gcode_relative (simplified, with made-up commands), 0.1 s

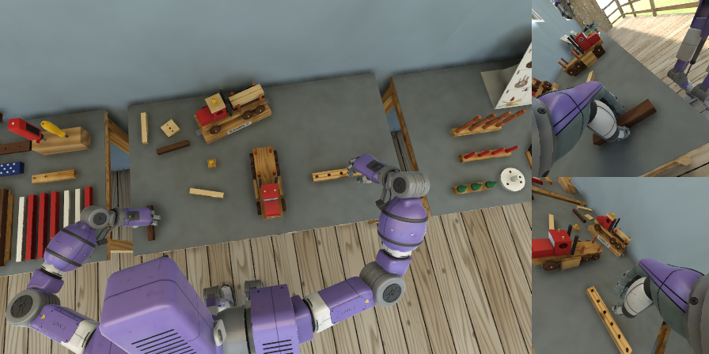R 445 -520 237, 0 0 -100, 88 48 0, 15, tips 15 32 125, 24 62 126, 6 61 125, -10 41 66. L 430 235 16, 0 0 -100, 0 100 0, 18, tips 15 -29 125, 24 -62 126, 6 -62 126, -10 -40 66. Base. Camera 248 -195 1181, 24 -3 -97, -15 -99 0

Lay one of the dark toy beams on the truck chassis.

T1 G91 G1 X0.0 Y0.0 Z0.0 A0.0 B0.0 C0.0 S15.6
T2 G91 G1 X0.0 Y0.0 Z0.0 A0.0 B0.0 C0.0 S2.6
T2 M100 (thumb) 0.0 -8.2 -1.7
T2 M100 (index) 0.1 -1.9 -0.8
T2 M100 (middle) 0.1 -1.9 -0.7
